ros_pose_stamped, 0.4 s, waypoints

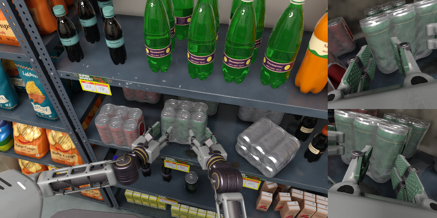R 586 -244 847, 89 35 -28, 32 -94 -14, 50. L 598 -104 850, 89 -39 -26, -38 -92 7, 44. Camera -12 -229 1658, 66 12 -74, 12 -99 -6
right_pose: {position: {x: 0.5864, y: -0.2439, z: 0.8468}, orientation: {x: -0.795, y: -0.090, z: -0.579, w: 0.156}}
right_gripper: {position: 0.0503}
left_pose: {position: {x: 0.5985, y: -0.1042, z: 0.8498}, orientation: {x: 0.781, y: -0.134, z: 0.593, w: 0.145}}
left_gripper: {position: 0.0436}

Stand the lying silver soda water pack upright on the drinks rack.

right_pose: {position: {x: 0.5773, y: -0.2420, z: 0.8324}, orientation: {x: -0.803, y: -0.087, z: -0.568, w: 0.159}}
left_pose: {position: {x: 0.5898, y: -0.1040, z: 0.8366}, orientation: {x: 0.780, y: -0.133, z: 0.595, w: 0.145}}
